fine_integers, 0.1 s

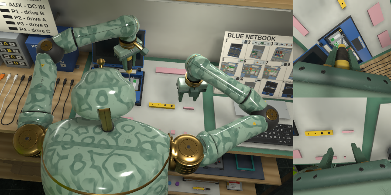R 419 -268 971, 6 2 -100, 17 -98 -1, 52. L 530 -8 1024, 0 -1 -100, -67 74 0, 29. Base. Camera -246 -124 1842, 60 3 -80, 8 -100 3
41877,-26844,97083,-31171,-2707,-908,5160,52960,-773,102424,11318,-29223,95,2884,0,0,0

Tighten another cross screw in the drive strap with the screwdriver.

41887,-26840,97078,-31168,-2708,-906,5160,55153,-738,102839,16199,-26971,76,31,11,5,4
